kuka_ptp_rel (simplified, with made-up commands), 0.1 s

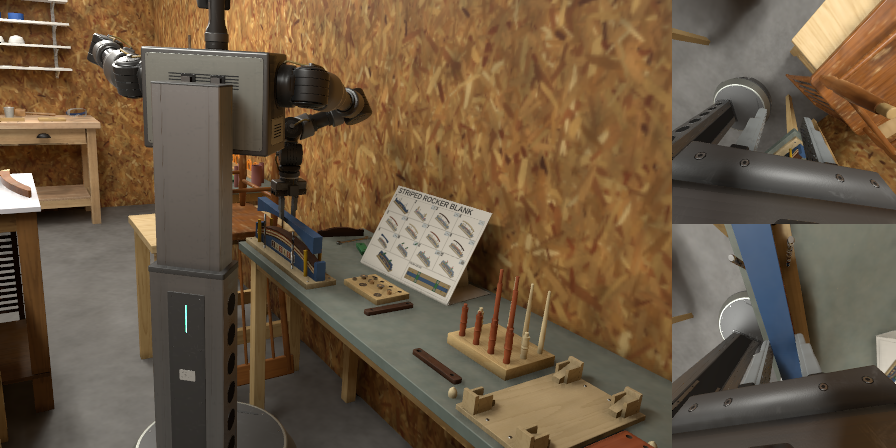R joints 82 15 -121 131 -69 -30 -16, 316 -143 167, 4 3 -100, 63 -77 0, 32. L joints 106 46 -117 121 -71 2 53, 447 316 307, 0 0 -100, 95 -32 0, 48. Torso joints 895. Base. Camera -1503 -619 667, 95 16 -27, 18 -98 5

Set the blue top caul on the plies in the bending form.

R: PTP_REL {A1 -0.39, A2 0.65, A3 0.10, A4 -0.24, A5 0.49, A6 -0.49, A7 -1.57}
R: GRIP(0.0)
L: PTP_REL {A1 0.02, A2 0.00, A3 0.01, A4 0.06, A5 -0.01, A6 -0.01, A7 0.05}
